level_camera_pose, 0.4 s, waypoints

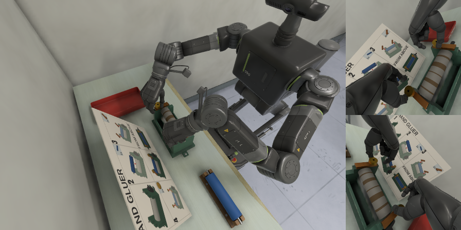R -59 537 414, 1 100 0, -53 1 -85, 18, tips 26 23 125, 16 69 125, 6 43 74, -10 40 66, -21 39 60. L 16 538 271, 0 100 0, 100 0 2, 20, tips 6 -22 124, 15 -70 126, 6 -43 74, -10 -40 66, -21 -39 60. Base. Camera 681, 2 82 58, 100 -2 0
R485634354501600500447501415018t500500500i500500500m500500500r500500500l500500500 L504635318500600500600500502020t500500500i500500500m500500500r500500500l500500500 B500500500

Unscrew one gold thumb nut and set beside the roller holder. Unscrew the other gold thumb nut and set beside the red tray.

R486635364500600500447500416017t483503499i499501501m500500499 L513634323500600501600500501017t512496501m500500499r499500500l499500500 B500499498
